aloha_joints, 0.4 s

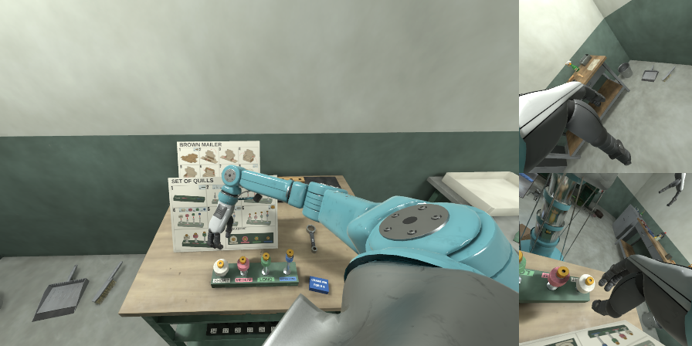R joints 43 40 -44 71 91 -84 -88, 447 -259 975, 1 1 -100, -21 98 1, 29, tips 15 25 124, 24 68 125, 6 68 125. L joints 38 119 -38 135 71 -57 71, 330 461 1231, 1 0 -100, -87 -50 -1, 96, tips 15 12 123, 21 -106 124, 4 -106 125. Torso joints 469. Base. Head -46 36. Camera 87 -63 1542, 56 -58 -59, -72 -70 0
[0.663, 2.081, -0.668, 2.365, 1.243, -0.990, 1.234, 1.00, 0.015, 0.012, 0.123, 0.021, -0.106, 0.124, 0.004, -0.106, 0.125, 0.758, 0.692, -0.760, 1.231, 1.589, -1.472, -1.540, 0.30, 0.015, 0.025, 0.124, 0.024, 0.068, 0.125, 0.006, 0.068, 0.125, 0.469, 0.000, 0.000, 0.000, -0.799, 0.635]

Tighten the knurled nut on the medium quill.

[0.663, 2.082, -0.669, 2.365, 1.243, -0.989, 1.234, 1.00, 0.015, 0.012, 0.123, 0.021, -0.106, 0.124, 0.004, -0.106, 0.125, 0.848, 0.637, -0.870, 1.172, 1.569, -1.750, -1.942, 0.29, 0.015, 0.025, 0.124, 0.024, 0.068, 0.125, 0.006, 0.068, 0.125, 0.469, 0.000, 0.000, 0.000, -0.796, 0.635]
